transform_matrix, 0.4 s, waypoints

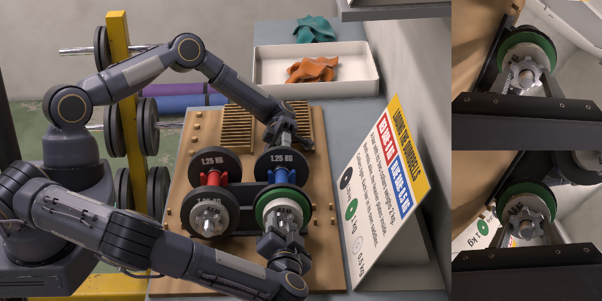R 590 -136 934, 0 100 0, -72 0 69, 52. L 589 151 934, 1 -100 0, 45 0 89, 52. Base. Camera 607 -1432 1853, -8 87 -49, 100 6 -7
right matrix: -0.693 -0.721 -0.005 0.590 -0.004 -0.003 1.000 -0.136 -0.721 0.693 0.000 0.934; gripper: 0.052
left matrix: 0.894 0.449 0.006 0.589 0.005 0.003 -1.000 0.151 -0.449 0.894 0.001 0.934; gripper: 0.052
base: 0.000 0.000 0.000

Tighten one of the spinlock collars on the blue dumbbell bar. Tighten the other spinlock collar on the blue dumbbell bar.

right matrix: -0.697 -0.717 -0.005 0.591 -0.003 -0.004 1.000 -0.135 -0.717 0.697 0.001 0.934; gripper: 0.042
left matrix: 0.902 0.432 0.005 0.589 0.004 0.005 -1.000 0.151 -0.432 0.902 0.003 0.934; gripper: 0.042
